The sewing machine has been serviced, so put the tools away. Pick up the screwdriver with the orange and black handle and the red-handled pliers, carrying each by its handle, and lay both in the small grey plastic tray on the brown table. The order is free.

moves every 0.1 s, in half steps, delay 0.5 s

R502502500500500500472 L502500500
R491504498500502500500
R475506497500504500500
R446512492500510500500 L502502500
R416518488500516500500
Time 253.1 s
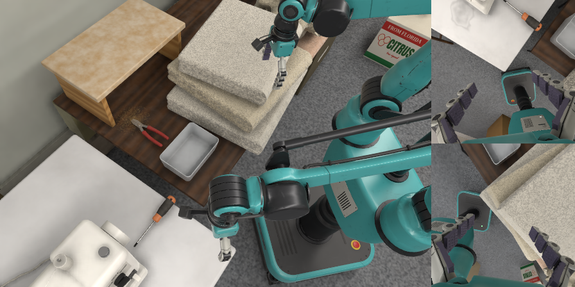C560 R555684422500600500482500598116e652592391 L513695296500600500481500598116e613601305

R391524482500520500500
R376526481500522502500
R370526480500524502500
R368526481498524502500
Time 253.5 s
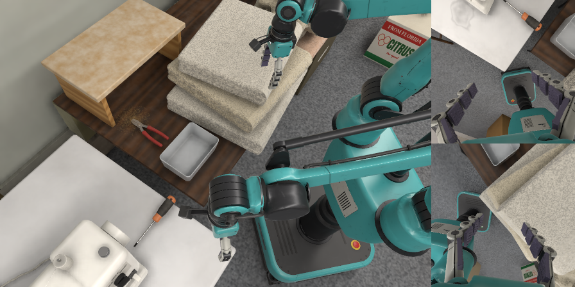C560 R551685421500600500484500599088e648591393 L513695296500600500481500598116e613601305

R368528481498524502500
R368528481498524502500
R368528481500524502500
R368528479500524502500
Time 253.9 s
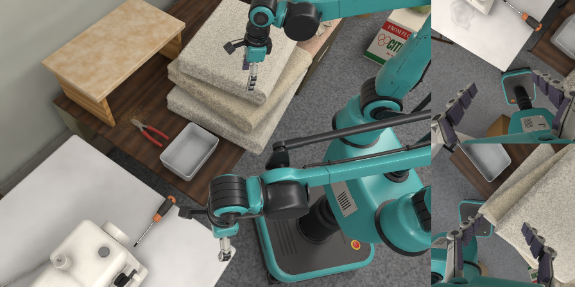C560 R531689418501600500496500600088e628591398 L513695296500600500481500598116e613601305

R368534481500524502500
R370540480500524502500
R372548482500524502500
R376556481500524502500
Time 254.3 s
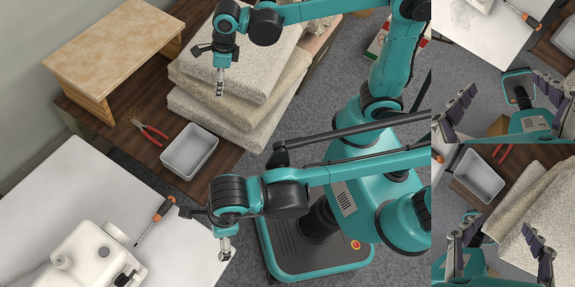C560 R508694415501600500511500599088e607597400 L513695296500600500481500598116e613601305

R382566482499524504500
R391578482499524504500
R402590486501524504500
R414604488500524502500
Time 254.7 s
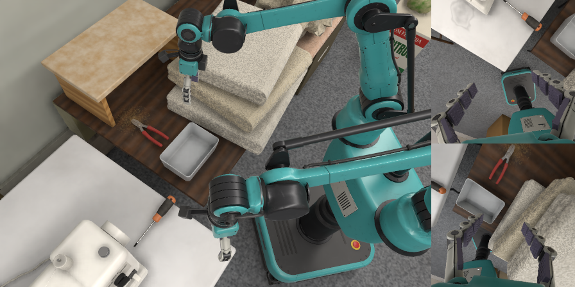C560 R483701411501600500527499596088e586608401 L513695296500600500481500598116e613601305

R431614491500524502500
R447622492500522502500
R466614494500520502500
R483598497500518502500
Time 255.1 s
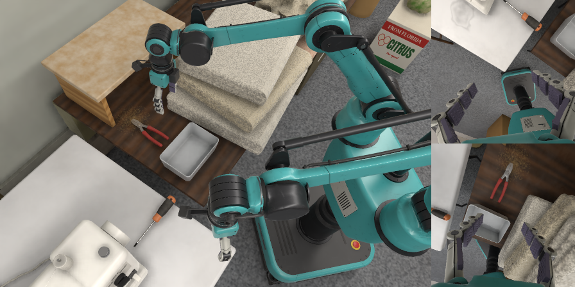C560 R464715408501600500540500592088e569624401 L513695296500600500481500598116e614601305

R494568499
R500538500500508502500
R502516500
hold
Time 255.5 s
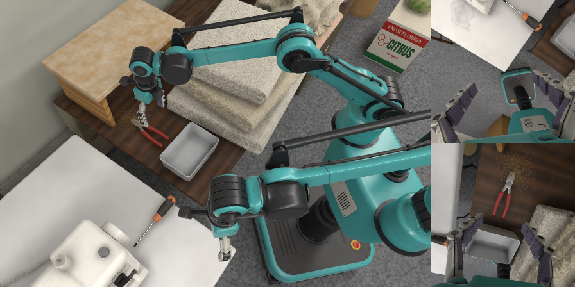C560 R456732407501600500550499586088e558642401 L513695296500600500481500598116e614601305

hold
hold
hold
hold
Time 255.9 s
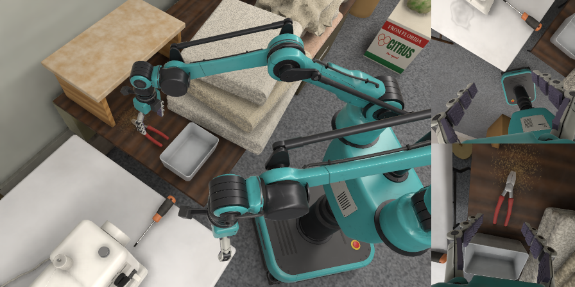C560 R455741407500600500556500583088e556647401 L513695296500600500481500598116e614601305

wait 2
R504516499
R506534499498500500500
R506564497
R506584497
R504586497
R504574497
R502556500
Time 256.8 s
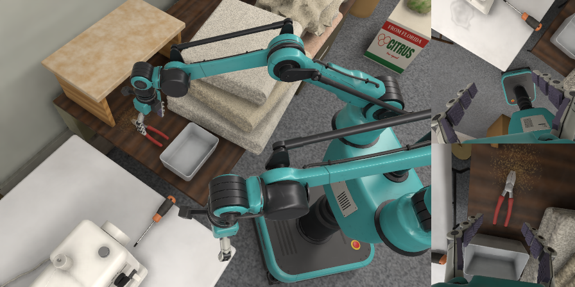C560 R455743407500600501556500583088e556648401 L513695296500600500481500598116e614601305

R502542500
R502528500
hold
hold
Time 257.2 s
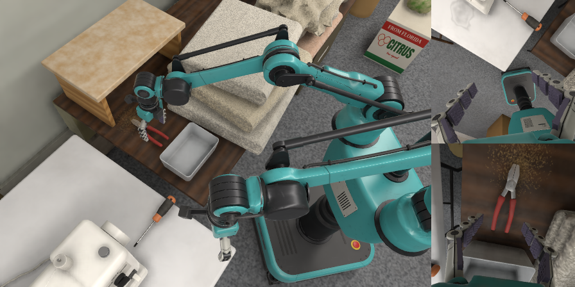C560 R456757407500600500556500583088e553655401 L513695296500600500481500598116e614601305

hold
hold
R502500500500500500460
R502500500500500500460
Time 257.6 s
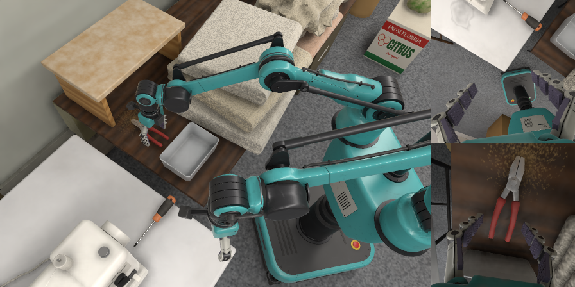C560 R456763407500600500556500583088e552659401 L513695296500600500481500598116e614601305

R502500500500500500460
R502500500500500500460
R502500500500500500460
R500502498498500500490
R500492500500500500490
R500474500500500500490
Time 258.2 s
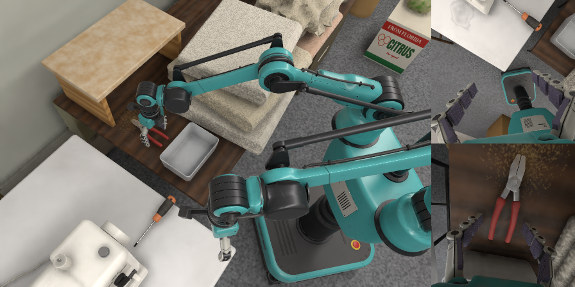C560 R456763407500600500556500583069e552659401 L513695296500600500481500598116e614601305

R502442500
R502410500
R507390497500494500500
R515390495500480500500
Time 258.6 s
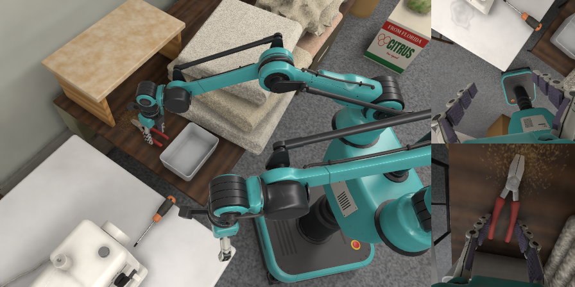C560 R456763407500600499556501583054e552659401 L513695296500600500481500598116e614601305

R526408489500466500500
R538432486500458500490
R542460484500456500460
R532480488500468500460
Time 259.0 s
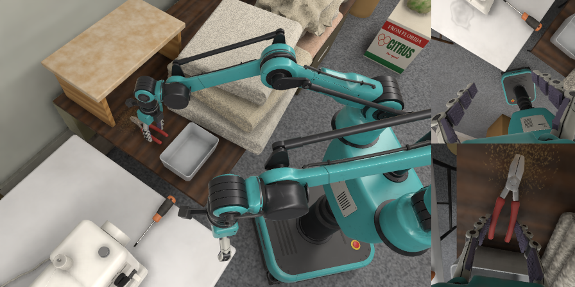C560 R456750407500600499555500583054e554651401 L513695296500600500481500598116e614601305

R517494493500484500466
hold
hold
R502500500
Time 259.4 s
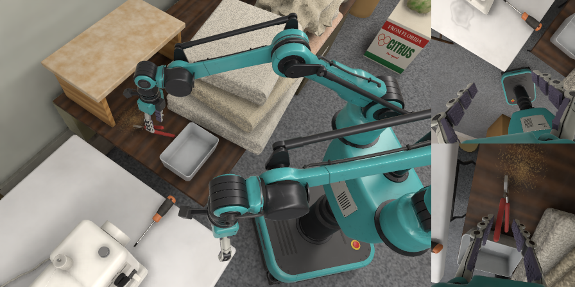C560 R460738405500600499539500592042e560638400 L513695296500600500481500598116e613601305

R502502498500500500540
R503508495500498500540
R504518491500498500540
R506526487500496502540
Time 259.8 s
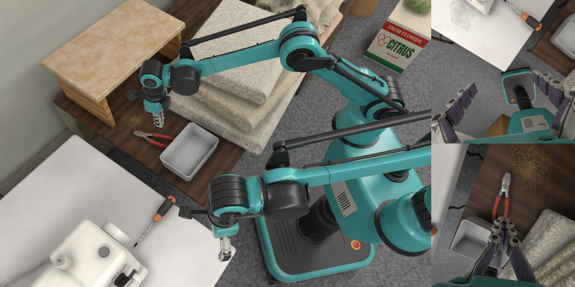C560 R463736404500600499529500596000e561636399 L513695296500600500481500598116e613601305

R505528485502496502540
R504520487502496500540
R502512491
R502504498500500500500
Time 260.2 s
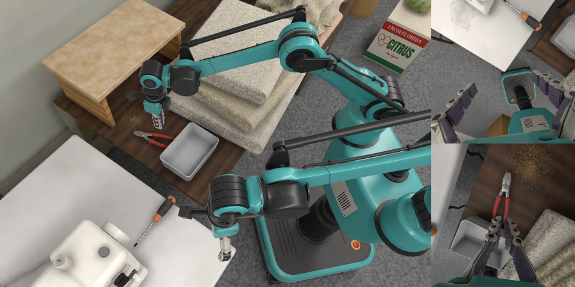C560 R463737403500600499528500596032e561636399 L513695296500600500481500598116e614601305

R502502500
hold
hold
R502516500
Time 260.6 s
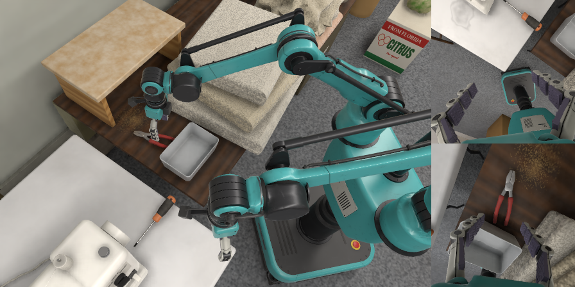C560 R463741401500600500526500596088e560638398 L513695296500600500481500598116e614601305

R502536500
R502566502
R502586502
R502588502
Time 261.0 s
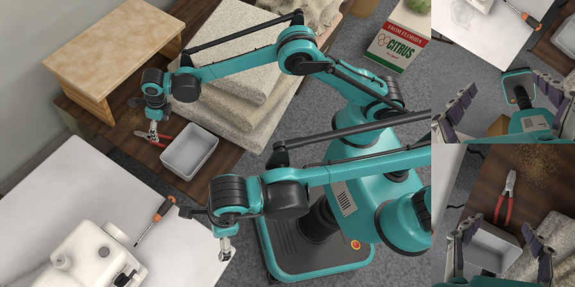C560 R463741401500600500527500596088e560638398 L513695296500600500481500598116e614601305

R502576500
R502558500
R502544498
R502526500
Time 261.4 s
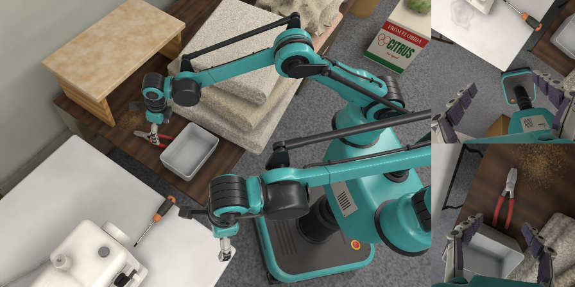C560 R463750401500600500527500596088e558643398 L513695296500600500481500598116e614601305

R502514500
R502504500
hold
hold
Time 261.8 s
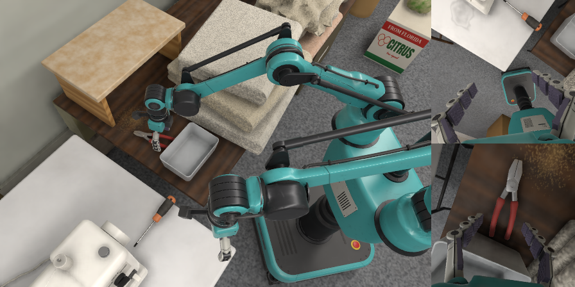C560 R463762401500600500527500596088e555650398 L513695296500600500481500598116e614601305

R502500500498500500460
R502500500498500500460
R502500500500502500460
R502500500500500500460
R502500500500500500460
R500504498500500500490
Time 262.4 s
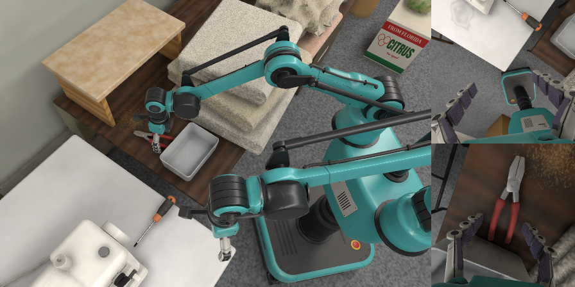C560 R463763401500600500527500596088e554651398 L513695296500600500481500598116e614601305

R500492500500500500490
R498474500500500500490
R496442503
R495410505
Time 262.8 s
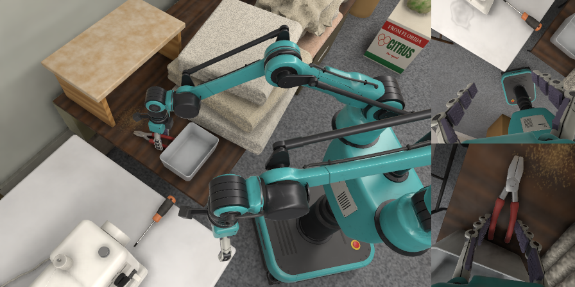C560 R464763401500600500527500596054e554651398 L513695296500600500481500598116e614601305

R499388504500496502500
R507380503500488502500
R522396496500476502500
R539426488500464500500
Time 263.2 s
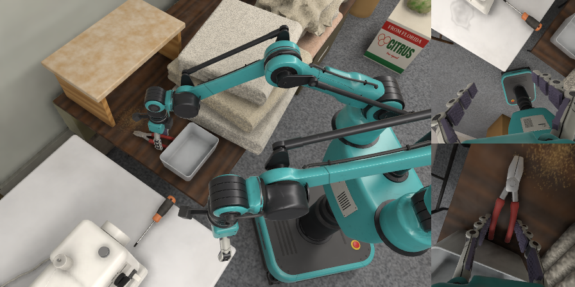C560 R463761401500600500527500596054e555649398 L512695296500600500481500598116e613601305

R553460481500458500500
R561484480500454500500
R565496479500454500500
R567500479500452500500
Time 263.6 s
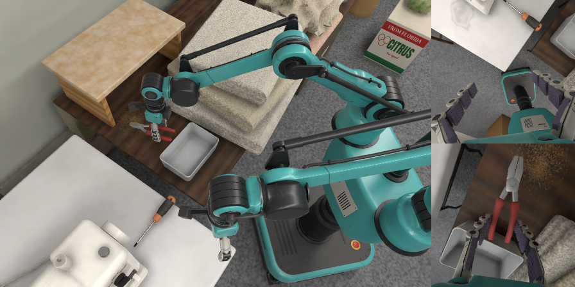C560 R463743402500600500523500597054e560637399 L513695296500600500481500598116e614601305

R567502477500452500500
R567502477500452500500
R567504477500454498500
R569506476500454498500
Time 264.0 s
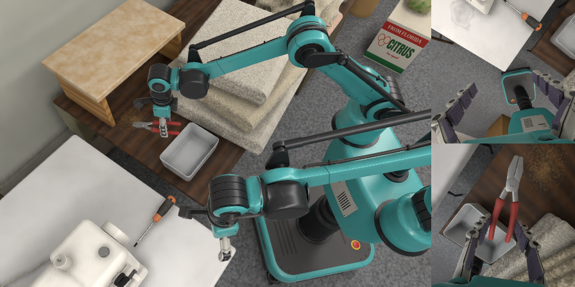C560 R471735399499600500499500600054e567627397 L513695296500600500481500598116e613601305

R569512476500462500500
R567520477500472500500
R554522483500484500500
R533518490
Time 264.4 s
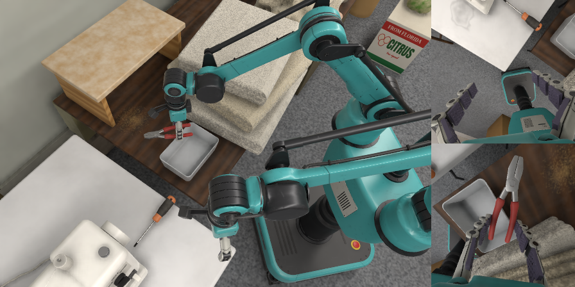C560 R483736396499600500471500596054e572620396 L513695296500600500481500598116e613601305

hold
hold
hold
hold
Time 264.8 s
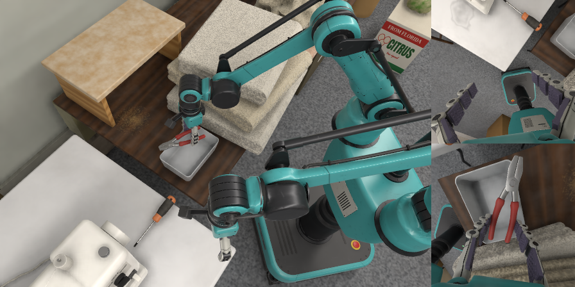C560 R495739391499600500450500587054e576616394 L513695296500600500481500598116e613601305

R502512500
R502528502
R502552502
R502568502500502500500
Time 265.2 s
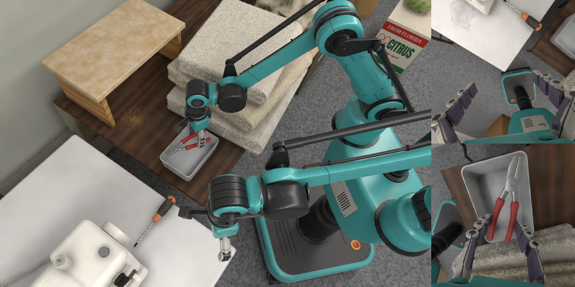C560 R496740391500600499449500586054e576616394 L513695296500600500481500598116e613601305

R502574500
R502568500
R502556500
R502546500
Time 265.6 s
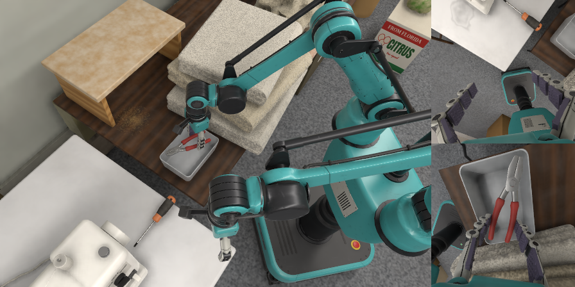C560 R496744391500600499449500586054e574618394 L513695296500600500481500598116e613601305

R502536500
R502532500
R502520500
hold
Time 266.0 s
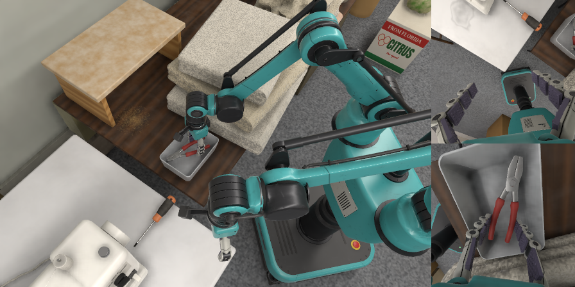C560 R496757391500600500450500587054e568625394 L513695296500600500481500598116e613601305

hold
hold
R502500500
hold
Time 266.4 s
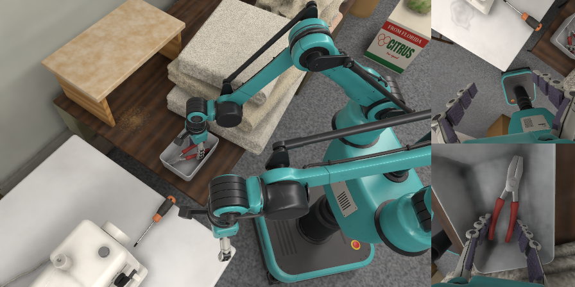C560 R496762391500600500450500587054e565629393 L513695296500600500481500598116e613601305

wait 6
R502502500500500500510 L490506510500494500460
L474510521500488500460
L450518538500480500460
R500498500 L436524549500474500460
R500484500 L427528555500470500470
R502464500 L427532555500470502500
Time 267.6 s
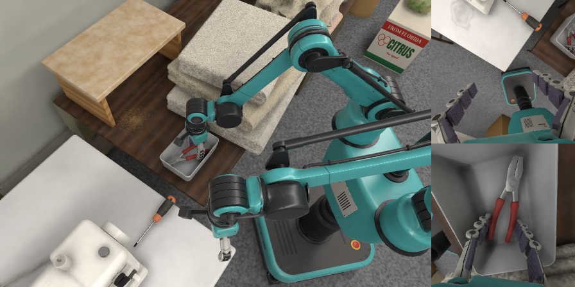C560 R496762391500600500450500587054e565629393 L513695296500600500481500598116e613601305

R502432500 L427534557500470502500
R502404500 L429538554500470502500
R502384500 L429542554500468502500
R502374500 L431546552500468502500
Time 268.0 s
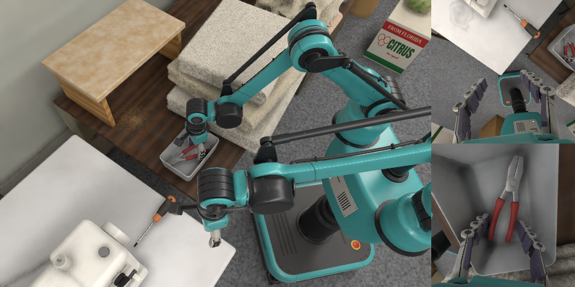C560 R496762391500600500450500587064e565629393 L504698303501600500470500595076e604607307

R502368502 L433552552500468502500
R505366505 L436556549500470502500
R507366513 L442564546500470502500
R508368521 L447570541500468502500
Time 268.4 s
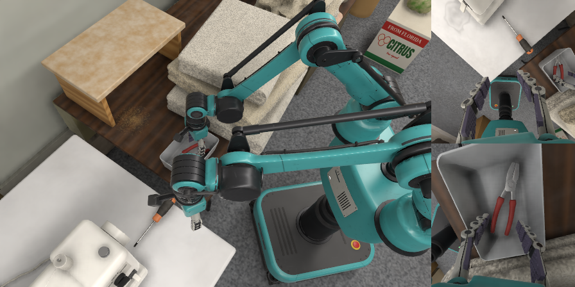C560 R496750391500600500450500587064e573620394 L491704312501600500453501588064e593616310

R513370534 L454578533500468502500
R517376546 L463584528500470502500
R522384563 L473584519500472502500
R525394577 L486576513500476502500
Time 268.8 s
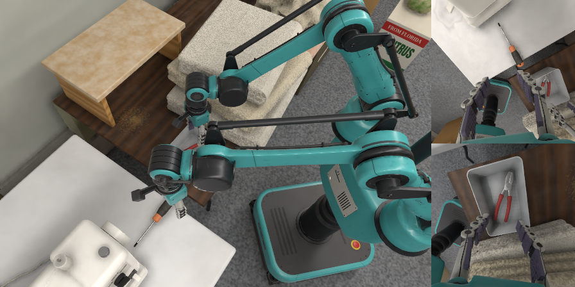C560 R497727392500600500450500587064e585609394 L479713321501600500437501578064e582629314

R530408592 L495552505500484502500
R534424603 L498528502
R539440615 L500510500500496500500
R540456621
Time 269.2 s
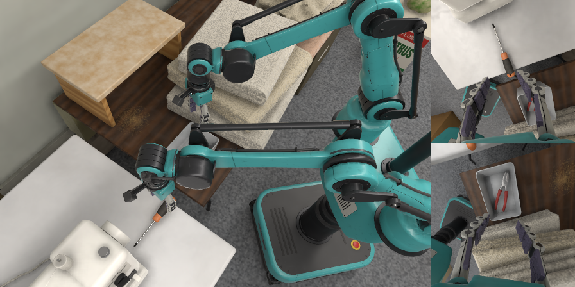C560 R498705398500600500450500587064e597601397 L471726327501600499424501565064e574643317

R541470627
R541480627
R540490625
R539496615
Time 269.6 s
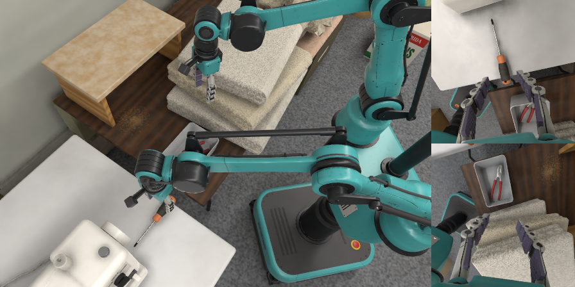C560 R503690413500600499450501587064e605597401 L470735328500600500418500558064e573647317

R532500594
R523500567
R515500538
hold
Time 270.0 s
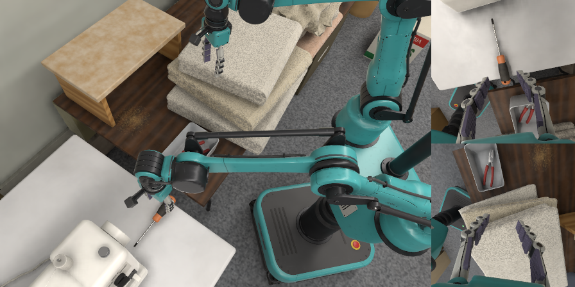C560 R510684434500600499450501587064e609596405 L470735328500600499418501557064e573647317

hold
hold
hold
hold
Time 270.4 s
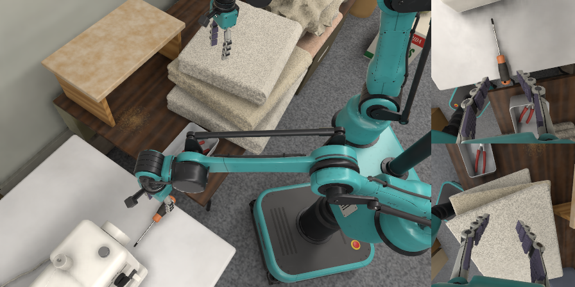C560 R515684451500600499450501587064e609597409 L470735328500600499418501557064e573647317

hold
L504502497
R501500496 L506502497
hold
L504500497
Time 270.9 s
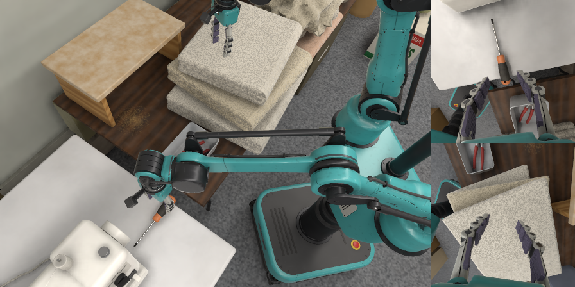C560 R515684451500600500450500587064e609596409 L470735328500600499418501557064e573647317

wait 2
L502516498
L504536499
L504566499502500502500
L504588499
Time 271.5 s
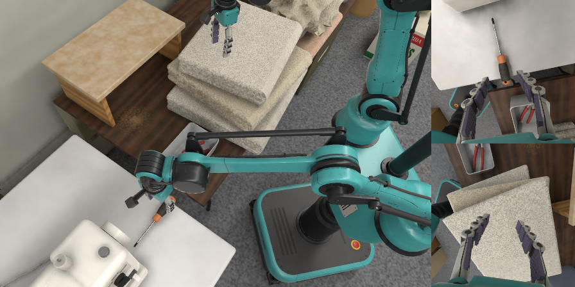C560 R515684451500600500450500587064e609596409 L470735328500600499418501557064e573647317

L504588497
L504576497
L502558500
L502546500
L502528500
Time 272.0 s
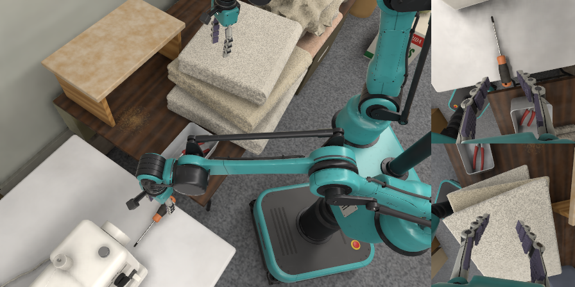C560 R515684451500600500450500587064e609596409 L470742328500600500418500557064e571650317

hold
hold
hold
L502500500500500500460
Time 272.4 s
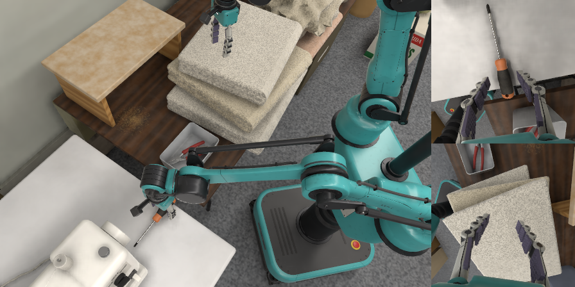C560 R515684451500600500450500587064e609596409 L471754328500600500418499557064e570657317

L502500500500500500460
L502500500500500500460
L502500498500500500460
L502500498500500500460
L502502498500500500490
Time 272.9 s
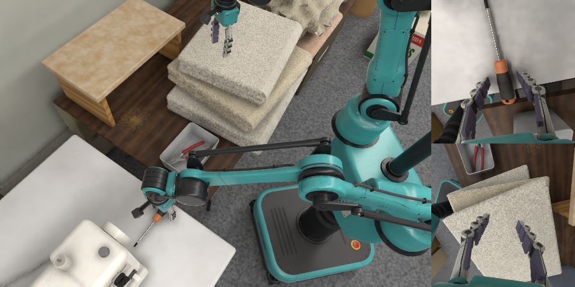C560 R515684451500600500450500587064e609596409 L471757328500600500418500557064e569658317

L502498498500500500490
L502484500500500500490
L502464500
L502430500
